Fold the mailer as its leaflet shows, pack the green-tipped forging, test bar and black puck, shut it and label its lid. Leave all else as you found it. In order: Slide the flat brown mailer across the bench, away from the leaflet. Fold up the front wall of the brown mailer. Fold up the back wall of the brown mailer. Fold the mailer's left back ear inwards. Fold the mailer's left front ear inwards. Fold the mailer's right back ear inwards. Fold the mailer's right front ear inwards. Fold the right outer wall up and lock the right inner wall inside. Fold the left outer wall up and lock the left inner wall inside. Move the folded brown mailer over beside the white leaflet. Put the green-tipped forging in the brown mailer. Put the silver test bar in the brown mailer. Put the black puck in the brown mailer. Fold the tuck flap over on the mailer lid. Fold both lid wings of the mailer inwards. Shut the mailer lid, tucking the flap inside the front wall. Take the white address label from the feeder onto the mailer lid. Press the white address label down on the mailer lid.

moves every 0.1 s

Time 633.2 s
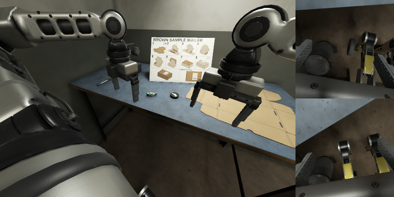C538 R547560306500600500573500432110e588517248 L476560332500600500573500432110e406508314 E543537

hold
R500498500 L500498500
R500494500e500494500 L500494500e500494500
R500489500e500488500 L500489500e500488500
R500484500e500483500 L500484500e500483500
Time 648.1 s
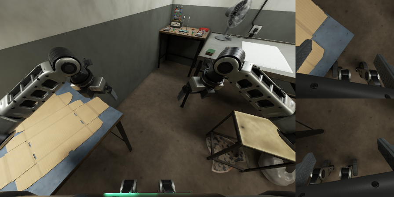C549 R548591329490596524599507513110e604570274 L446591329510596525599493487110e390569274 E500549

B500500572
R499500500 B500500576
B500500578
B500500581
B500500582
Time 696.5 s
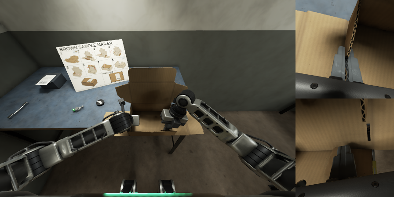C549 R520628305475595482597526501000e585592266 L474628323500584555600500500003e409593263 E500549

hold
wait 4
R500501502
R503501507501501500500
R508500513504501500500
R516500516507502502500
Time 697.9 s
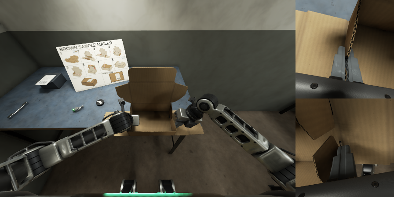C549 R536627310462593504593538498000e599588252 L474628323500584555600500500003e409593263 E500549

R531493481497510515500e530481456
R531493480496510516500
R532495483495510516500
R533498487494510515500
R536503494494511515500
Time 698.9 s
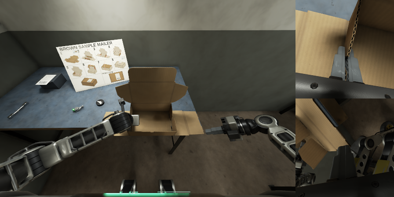C549 R575630304422561512552574457000e611578227 L474628322500584555600500500003e408593263 E500549

R514506504497504505500
R505502501499501501500
hold
hold
R497514500
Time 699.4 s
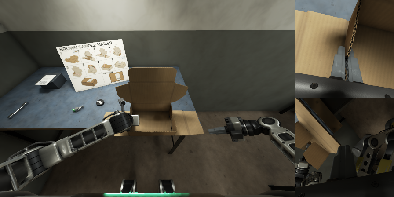C549 R578631305420558513547575454000e611579229 L474628323500584555600500500003e409593263 E500549

R492526500
R483523502
R477510504
R482488503501499499500
R491468502502498499500
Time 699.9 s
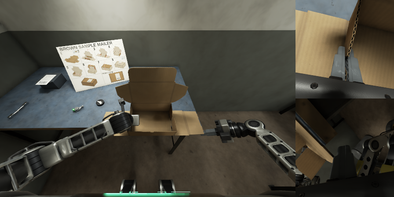C549 R570637306420558513548575455000e607584230 L474628323500584555600500500003e409593263 E500549

R492459500506495499500
R488459500511492499500
R483461500513490498500
R479464501514490498500
R478473507514491496500
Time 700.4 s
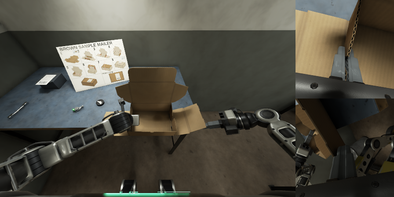C549 R563615306420559513555580477000e612578227 L474628323500584555600499500003e408593263 E500549

R477482514514492493519
R474489522513495492500
R472493527512498493534
R470496527511503493500
R470497525510506494516
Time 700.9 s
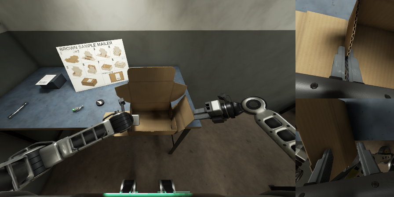C549 R549609317428566523567574500043e610581236 L474628322499584554600500501003e409593263 E500549

R471497521508507496500
R472497517505505497505
R473499511503503499500
R475501506501501499500
R476506503500501497500
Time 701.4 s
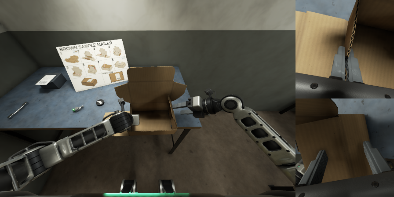C549 R534608324434567533571570501064e603587244 L474628323500584554600499502003e409593263 E500549

R477509501500500494487
R484509500500500488500
R493509500499500483500
R497507500500500481500
R498508500500500480496
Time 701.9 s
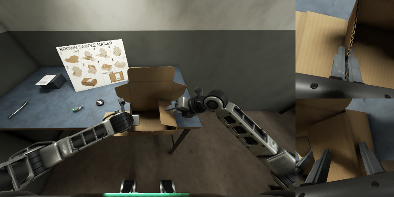C549 R527612325451580534586552501051e598589253 L474628323499584554600500501003e409593264 E500549

R499510500499500480500
R500513500499500481500
R501513500499500484500
R501511500499500488500
R501508499499500493500
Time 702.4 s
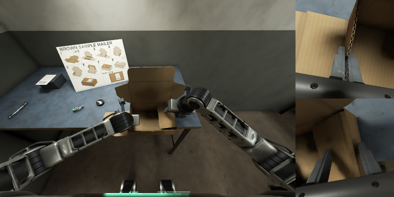C549 R527616325478591535597523501047e591590263 L474628323499584554600500502003e409593264 E500549

R501505499
hold
R502504499499499499497
hold
hold
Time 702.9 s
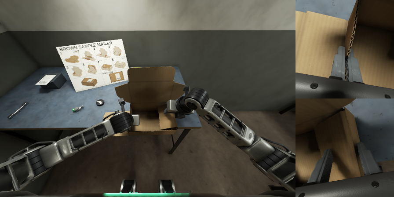C549 R527617325480592535598521501044e591590263 L474628323499584554600500502003e409593264 E500549

hold
R502506501500500496500
R503510503501500492495
R504513505502501490500
R504515506502501489493
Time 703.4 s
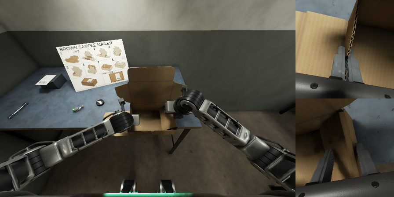C549 R527619326488592537599512501039e589590265 L474628323499584554600500502003e409593264 E500549

R503516505501500492495
R501518504500500495500
R502519503500500496500
R501518503500500496500
R501516503499500497500
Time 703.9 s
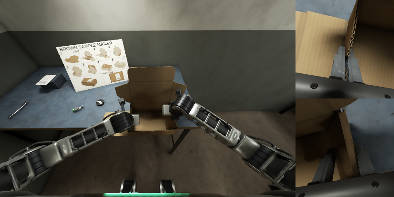C549 R528626328498592540600502501035e586592266 L474628323499584554600500502003e409593264 E500549

R502513502499500497500
R504510501
R506507500499500499490
R507505499
R507504499499500499490
